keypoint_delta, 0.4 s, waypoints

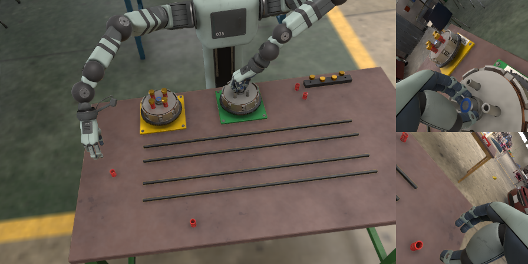R -413 895 671, 0 100 0, 4 0 -100, 40, tips 13 13 105, 20 65 105, 5 65 105, -9 34 56. L 87 952 983, -1 100 0, 100 1 10, 18, tips 12 -24 104, 20 -55 105, 5 -56 105, -8 -36 47. Base. Camera 1052, -7 78 63, 100 9 0

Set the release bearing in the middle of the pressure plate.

R500500500500500500500500500t500500500i500500500m500500500r500500499 L500500500505500500496499500t499501500i500499500m500499500r500501501 B500500500
